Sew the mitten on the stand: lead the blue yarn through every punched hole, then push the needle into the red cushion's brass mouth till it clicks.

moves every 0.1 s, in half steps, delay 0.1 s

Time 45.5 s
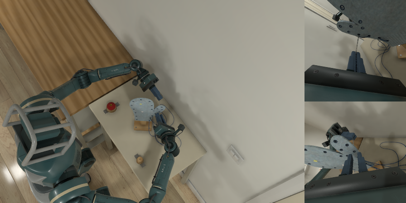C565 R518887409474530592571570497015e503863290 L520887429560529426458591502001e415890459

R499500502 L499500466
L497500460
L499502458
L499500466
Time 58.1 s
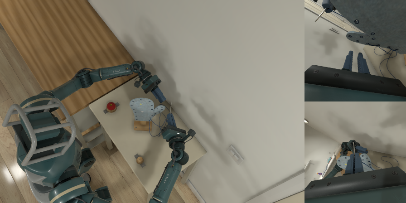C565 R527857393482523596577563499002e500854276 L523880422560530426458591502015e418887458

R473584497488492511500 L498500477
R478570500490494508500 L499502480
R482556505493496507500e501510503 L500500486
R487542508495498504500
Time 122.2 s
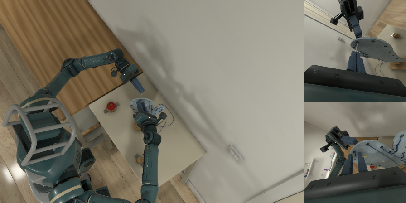C565 R494854410475529592571570497015e499837285 L497854423561529427458591501001e401880471

L500500474
L500500486
hold
hold
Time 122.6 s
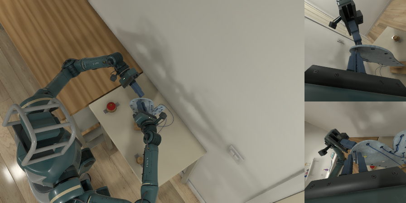C565 R494854410475529592571570497015e499837285 L496854418561529427458591502001e402880471

hold
hold
hold
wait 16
R502502501500500500485
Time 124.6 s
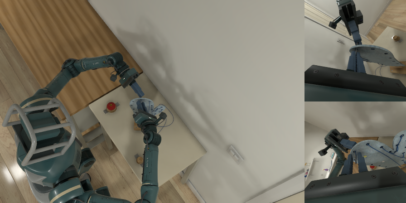C565 R494854410475529592571570497015e499837285 L496854418561529427458591502001e402880471

hold
hold
R501500498
L500500500500500500514
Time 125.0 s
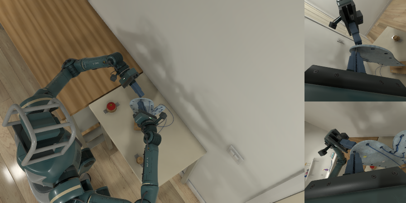C565 R494854410475529592571570497002e500837285 L496854418561529427458591501001e402880471

hold
L500500500
hold
hold
hold
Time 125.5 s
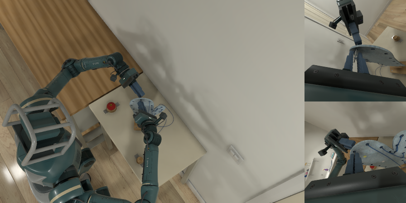C565 R494854410475529592571570497002e500837285 L496854418561529427458591502015e402880471

R501500498
R499500490 L499500504
R498500477 L501500510
R497502460 L499502516
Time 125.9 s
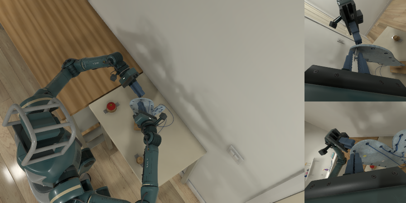C565 R494854408475529592571570497002e499837283 L496854419561529427458591501015e401880471

R498500448 L499502521
R498500444 L494506524
R501494448e482502450 L488508526
R512464453505502496500e480496454 L482514524
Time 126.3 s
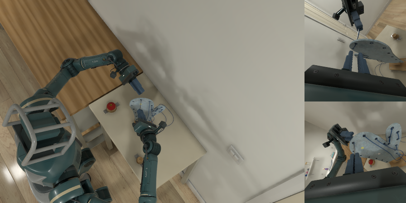C565 R494854398475529592571570497002e497839275 L495855424561529427458591502015e400881471

R526430457511506490500e478492457 L477516516
R535408465516508487500e480488465 L473518509500502500500
R536402474517508485500 L472518503
R533398479518508483500 L477516502
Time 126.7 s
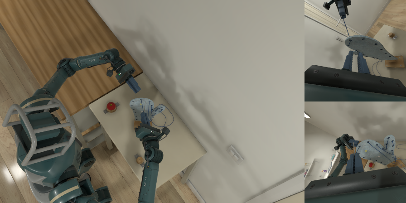C565 R500837390482522596577564500002e492836265 L490859427561529426458591502015e393883473

R531398478520510484500 L485512497
R526396474520510484500 L492506497
R523394472520510484500
R519396472520508484500
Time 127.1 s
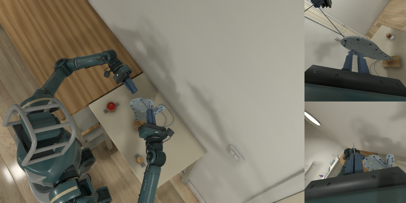C565 R506815384491510599584554502002e490834262 L488861426561529426458591502015e390884473

R516396468522508485500
R514396464522508485500e486484488
R509396461520508487500
R503400459520508487500
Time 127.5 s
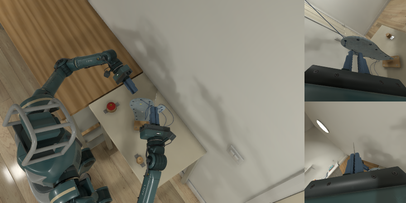C565 R508796378496498600589546504002e488832261 L488861427561529426458591502015e390884473

R501400458520508487500
R499400454520508487500
R493402452520506487500
R491402448520506487500
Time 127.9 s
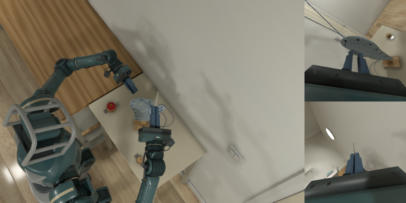C565 R508773368501483598593535505002e485828259 L488861427561529426458591502015e391884473

R488404445522506488500
R484408444522506488500
R482410443522506488500
R480418444519504489500e487486491
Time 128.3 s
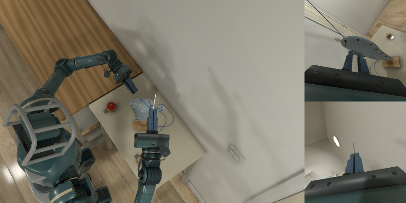C565 R505753356503468595596526506002e483826258 L488861427561529426458591502015e391884473

R479428448517504489500
R484446459514504493500
R489464473510502495500
R491488503501498498500
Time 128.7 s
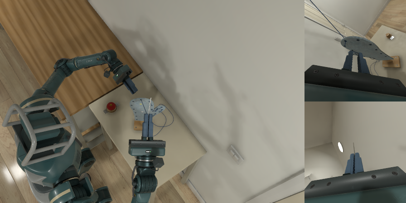C565 R501742347503458591598520506002e481824256 L488861426561529426458591502015e390884473

R489510536493494500500
R483532570486492503500
R480548589482490502500
R478560596479490503500
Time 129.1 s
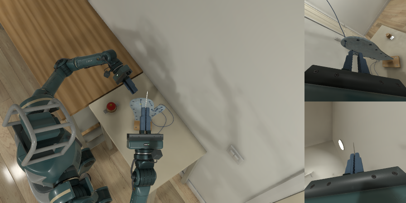C565 R499745357499464593597521509002e482822259 L488861426561529426458591502015e390884473

R480566589478490505500
R485576581477490506500
R491584573477492506500e508494520
R494594563477492509500
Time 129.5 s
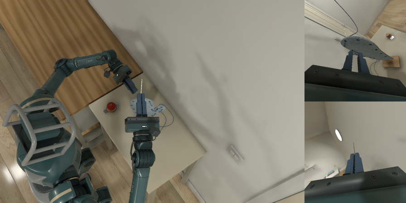C565 R495762377493481598596527512002e485820267 L488861427561529426458591502015e390884473

R498598551479494510500
R502604544478494512500
R502606537480496513500
R501608532478496515500
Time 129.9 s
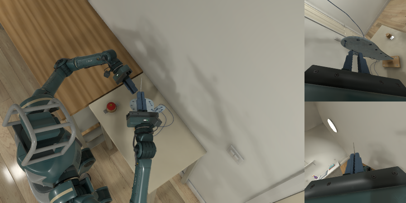C565 R495784387490496599592537511002e488822268 L488861426561529426458591502015e390884473

R501608524478496515500
R500610519480496516500
R496612517481496514500e505516496
R493610514481496514500
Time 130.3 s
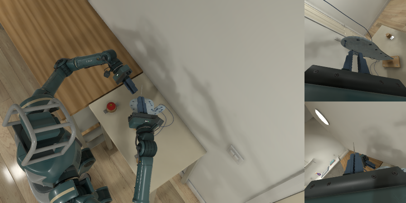C565 R495807392487508599587548508002e490827268 L488861426561529426458591502015e390884473

R488608511480496516500
R486610507482496517500 L501500496
R483610503482496517500 L499500490
R480610501484496518500 L499500483
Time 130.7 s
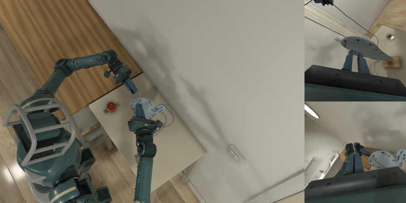C565 R492827394483518597582557504002e491830268 L488861426561529426458591502015e391884473

R476606501484496518500 L500500478
R475596502486496515500 L499500476
R476584504487496513500 L498500477
R481570507491496511500 L498502482
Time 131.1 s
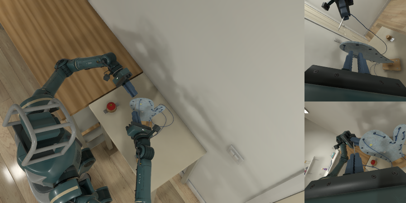C565 R487850394477527593574568499002e494836268 L487861421561529426458591502015e391884473

R485556509493498507500 L500502486
R489540510495498504500 L500500493
R493528510
R498514506
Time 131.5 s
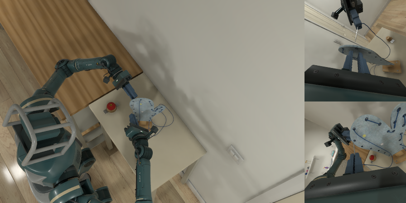C565 R484859396474529592571570498002e495838270 L487861419561529426458591502015e392885472

R501506503
hold
hold
hold
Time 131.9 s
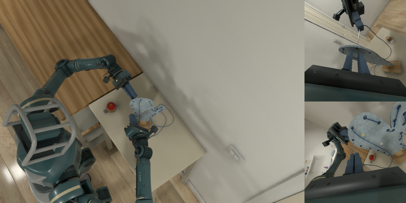C565 R484860397474529592571570497002e496839272 L487861419561529426458591502015e391885472

hold
hold
hold
hold
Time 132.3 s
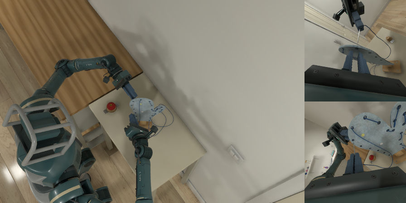C565 R484860397474529592571570497002e496839271 L487861419561529426458591502015e391885472

hold
hold
hold
hold
R498500506
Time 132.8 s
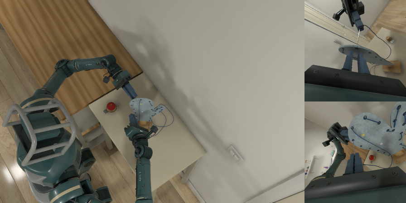C565 R484860397474529592571570498002e496839271 L487861419561529426458591502015e391885472

R500498512
R501498517 L499500497
R501500520
R500500526499500502500
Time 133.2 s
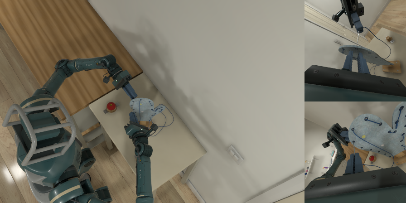C565 R484860400474530592571570498002e497838275 L487861419561529426458591502015e391885472

R502500533
R501500539
R503500540
R501500534
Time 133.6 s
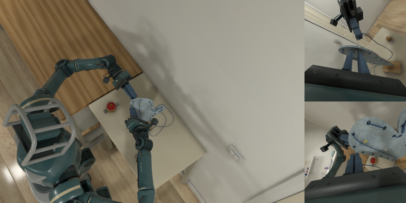C565 R485860406474530592571571497002e498837280 L487861419561529426458591502015e392885472

R501500524
R501500513
hold
hold
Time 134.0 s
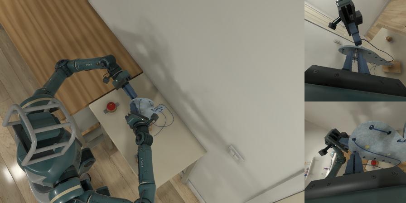C565 R485860411474530592571571497002e499836286 L487861419561529426458591502015e392885472

hold
hold
hold
hold
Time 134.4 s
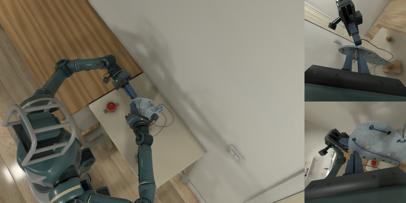C565 R485860411474530592571571497002e499837286 L487861419561529426458591502015e392885472

hold
hold
hold
hold
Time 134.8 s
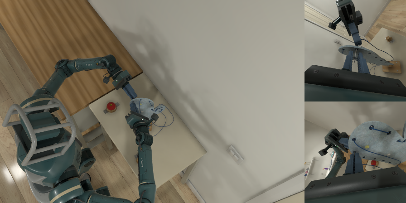C565 R485860411474530592571571497002e499837286 L487861419561529426458591502015e391885472

hold
hold
hold
hold
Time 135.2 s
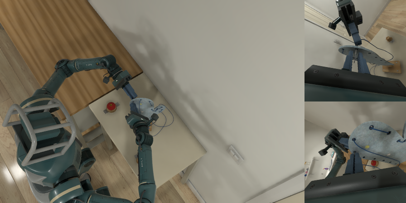C565 R485860411474530592571571497002e499837286 L487861419561529426458591502015e391885472

hold
hold
hold
hold
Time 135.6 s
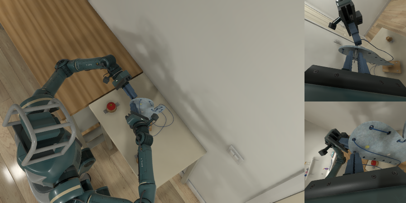C565 R485860411474530592571571497002e499837286 L487861419561529426458591502015e391885472

hold
L500500500500500500485
hold
hold
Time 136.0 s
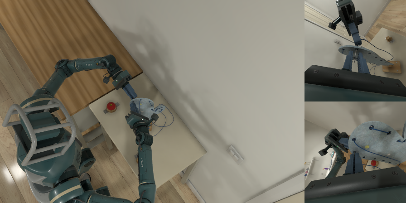C565 R485860411474530592571571497002e499837286 L487861419561529426458591502011e391885472

hold
hold
hold
R500500500500500500513
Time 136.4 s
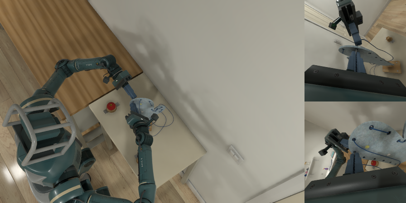C565 R485860411474530592571571497002e500837286 L487860419561529426458591502001e391885472

hold
hold
hold
R499500497 L499500504
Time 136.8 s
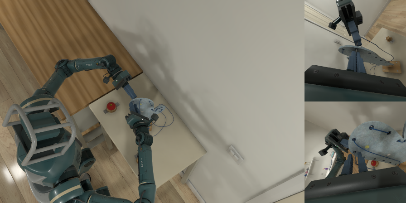C565 R485860411474529592571571497015e499837286 L487861419561529426458591502001e391885472

R500500493 L500500514
R499502487 L500500522
R498504482 L501500524
R498506477 L502500525
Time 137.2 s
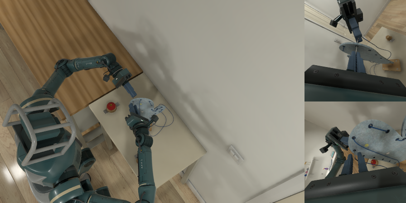C565 R485860408474530592571571497015e499837283 L487861423561529426458591502001e391884473

R496512473 L502500525
R495520475 L501500527
R494528480 L501498527
R493530488 L501500527
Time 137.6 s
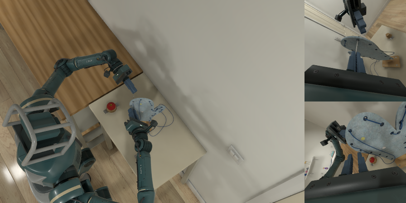C565 R484863404474530592571571497015e498839279 L488861427561529426458591502001e390884473

R492534495501500498500 L502500530
R494530498 L501488542502498497500
R494526501 L499464564510494492500
R496516502 L493442579517492485500
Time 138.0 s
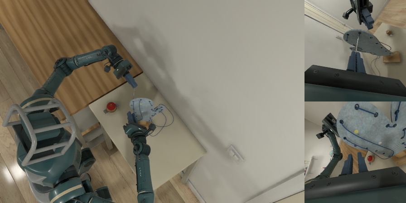C565 R483870403475529592571570497015e499842278 L488859435562529427460592503001e390883473

L490430582519490482500
L484424576520490480500
L477422571521490478500
L471422570521488478500
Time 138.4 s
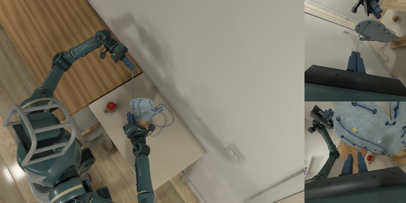C565 R482871403475529592571570497015e499843278 L485844452570530436472595514001e389876476

R500500500 L466420566520488480500
L461420563520488480500
L459422559520488480500
L453422558520486480500
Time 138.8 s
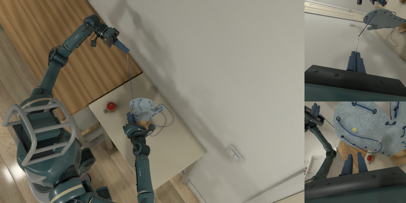C565 R482871403474529592571570497015e499843278 L478828466580528447484595526001e386868478

L448422554519486482500
L442424553519486482500
L438424550519486482500
L435428548518486480500
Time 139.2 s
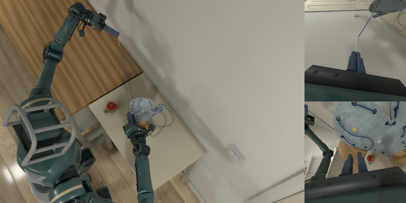C565 R482871403474529592571570497015e499843278 L466812477588523459494592539001e381861479

L432430546518486480500
L428434544516486482500
L423434541516486482500
L418438537515486481500
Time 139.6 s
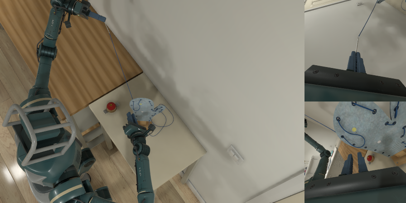C565 R482871403474529592571570497015e499843278 L450795488595514472502586551001e373855480

L417442536514486483500
L417446532514486483500
L420454527513488484500
L431464522510490488500
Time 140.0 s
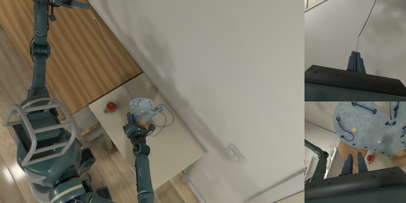C565 R482871403474529592571570497015e499843278 L434785494598505481507580559001e368852480

L446474517507492490500
L474484507504496493500
L515494491501502498500
L551500476497508501500
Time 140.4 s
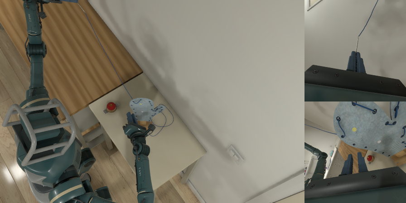C565 R482871403475529592571570497015e499843278 L425780496599500486509577563001e363850479

L578506461496514502500
L591512452493516503500
L595516443493518503500
L592518440493518503500
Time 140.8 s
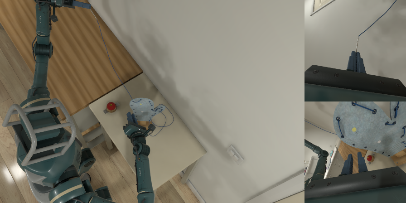C565 R482871403475529592571570497015e499843278 L444782486597501474515580558001e374852480

L588520438492520505500
L583524435491520506500
L580532433488520507500
L574536434488518507500
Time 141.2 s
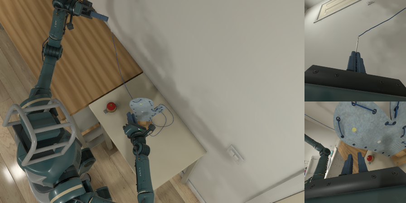C565 R482871403475529592571570497015e499843278 L462787473592503461519584551001e385854479

L573544433488518511500
L569554435487518513500
L564564439485518516500e529528493
L557574446482518520500
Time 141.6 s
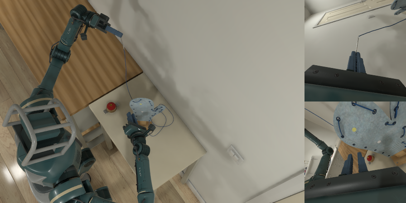C565 R482871403475529592571570497015e499843278 L475797461586506450518589541001e391858478

L548582452483516522500
L542590458482514524500
L533598464482512527500
L527604470483510530500
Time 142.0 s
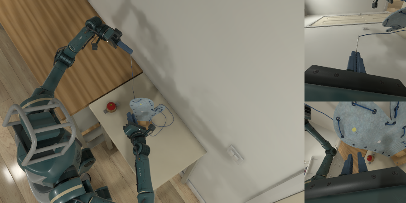C565 R482871403475529592571570497015e499843278 L486817450578513439504596526001e396868476

L519604474483508530500
R499500502 L514606475483508530500
R500500507 L508608477485506531500
R501500513 L502608475485506531500
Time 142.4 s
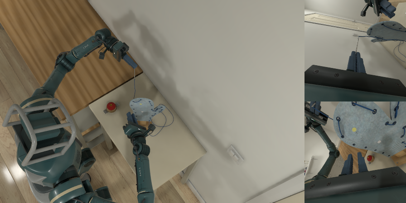C565 R482871403475529592571570497015e499843279 L489839444571522433484598514001e393876475

R500500519 L498606475485506531500
R500500522 L493602474486504529500
R501500524 L491590473487504523500
R502500523 L490574472491502518500
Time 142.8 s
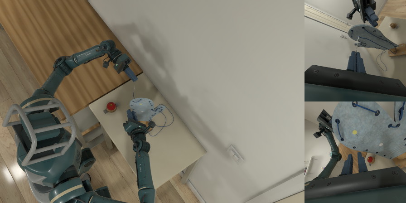C565 R482871408474529592571570497015e500843283 L488860439563527428465594505001e389884473

R501500517 L490560475494502513500
R502500511 L491546477496502509500
L493534481497502505500
L495520485
